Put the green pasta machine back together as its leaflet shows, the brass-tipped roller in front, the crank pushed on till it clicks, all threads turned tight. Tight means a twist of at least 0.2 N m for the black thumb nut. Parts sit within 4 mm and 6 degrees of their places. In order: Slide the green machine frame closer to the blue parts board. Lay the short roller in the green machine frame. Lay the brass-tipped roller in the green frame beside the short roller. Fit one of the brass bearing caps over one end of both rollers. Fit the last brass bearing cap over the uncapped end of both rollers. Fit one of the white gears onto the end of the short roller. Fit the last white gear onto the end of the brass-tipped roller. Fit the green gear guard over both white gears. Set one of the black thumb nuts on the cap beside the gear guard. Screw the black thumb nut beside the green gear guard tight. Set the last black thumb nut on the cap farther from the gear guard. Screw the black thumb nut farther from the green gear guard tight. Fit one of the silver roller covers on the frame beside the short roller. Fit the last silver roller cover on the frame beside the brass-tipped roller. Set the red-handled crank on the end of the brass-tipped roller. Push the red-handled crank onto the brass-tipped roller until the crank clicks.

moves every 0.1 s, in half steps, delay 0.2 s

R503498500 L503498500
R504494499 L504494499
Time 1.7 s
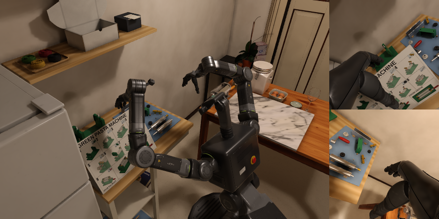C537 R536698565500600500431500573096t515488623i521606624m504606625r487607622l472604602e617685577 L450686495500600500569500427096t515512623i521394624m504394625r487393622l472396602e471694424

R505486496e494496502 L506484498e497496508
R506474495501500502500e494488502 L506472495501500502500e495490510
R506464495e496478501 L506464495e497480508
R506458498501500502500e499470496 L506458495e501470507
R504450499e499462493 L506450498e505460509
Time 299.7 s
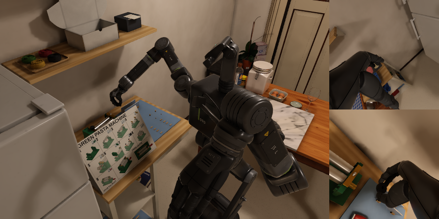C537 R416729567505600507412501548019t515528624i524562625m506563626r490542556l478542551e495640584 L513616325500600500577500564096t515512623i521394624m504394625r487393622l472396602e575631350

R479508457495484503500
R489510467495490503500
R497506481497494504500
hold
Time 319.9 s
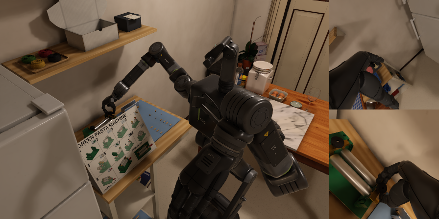C537 R407735553501600501405501530017t508530624i530558625m512567625r490541562l478541556e487646582 L513616325500600500577500564096t515512623i521394624m504394625r487393622l472396602e575631350

Rt507510498i497497499m497492498
Rt507510498i496498499m496492498
Rt508511497i495498498m495492498
Rt508511497i494498498m495491498
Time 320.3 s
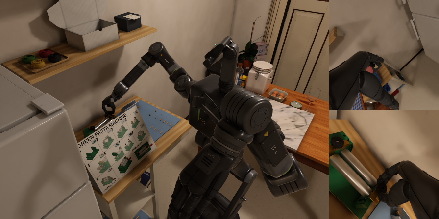C537 R407735553501600501404500530017t510529624i528558626m511565626r490541562l478541556e487646582 L513616325500600500577500564096t515512623i521394624m504394625r487393622l472396602e575631350

Rt507512497i495497498m496491498
Rt506512496i495496498m496490497
Ri496495498
Rt503500500i497501500m497498500
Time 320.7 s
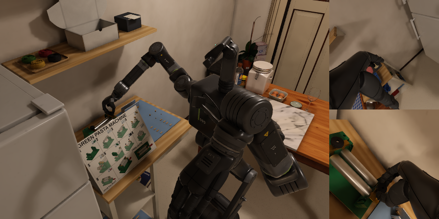C537 R407735553501600501404500530018t517529625i522563626m505562626r490541562l478541556e487646582 L513616325500600500577500564096t515512623i521394624m504394625r487393622l472396602e575631350

Rt502497500i499503500m497500500
Rt502496500i501505500m496502500
Rt500496500i503503500m499503500
Rt494497500i507500500m504505500
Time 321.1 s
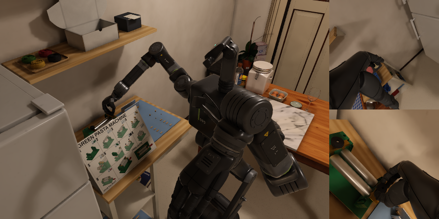C537 R407735553501600501404500530021t521528624i519566626m500561626r490541562l478541556e487646582 L513616325500600500577500564096t515512623i521394624m504394625r487393622l472396602e575631350

Rt489498500i510495500m509506500
Rt487500500i510493500m511506500
Rt491503500i506493500m509502500
Rt497508499i500493499m504497499
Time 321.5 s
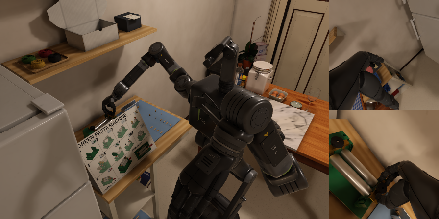C537 R407735553501600501405501530027t513524624i528565626m506567626r490541562l478541556e487646582 L513616325500600500577500564096t515512623i521394624m504394625r487393622l472396602e575631350

Rt502513498i496492498m500492498
Rt504514498i494492498m498491498
Rt506510498i496496499m498492498
Rt507510498m498492498
